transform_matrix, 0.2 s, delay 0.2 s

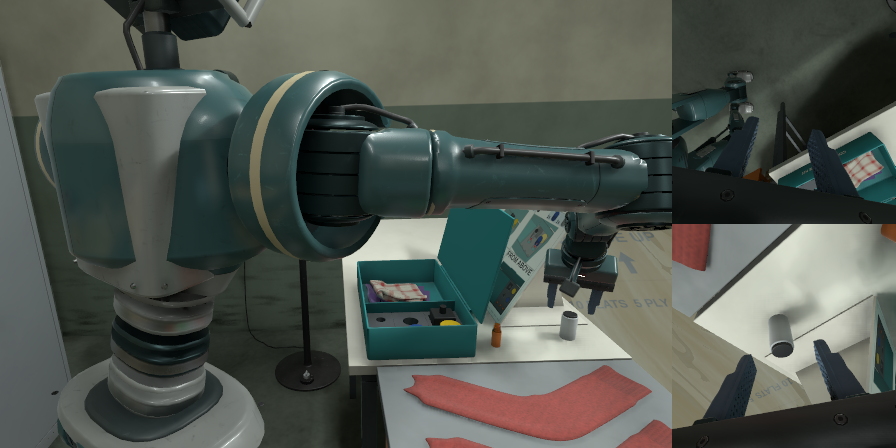R 602 -377 909, 42 10 -90, -21 98 1, 59. L 332 267 1125, 0 0 -100, 99 -17 0, 50. Base. Camera -284 -481 1309, 77 58 -28, 60 -80 -3
right matrix: -0.885 -0.210 0.415 0.602 -0.184 0.978 0.103 -0.377 -0.427 0.015 -0.904 0.909; gripper: 0.059
left matrix: 0.167 0.986 0.002 0.332 0.986 -0.167 0.005 0.267 0.005 0.001 -1.000 1.125; gripper: 0.050
base: 0.000 0.000 0.000

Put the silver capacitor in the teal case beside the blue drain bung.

right matrix: -0.880 -0.200 0.430 0.607 -0.174 0.980 0.099 -0.376 -0.441 0.012 -0.897 0.909
left matrix: 0.167 0.986 0.001 0.332 0.986 -0.167 0.004 0.267 0.005 0.001 -1.000 1.125
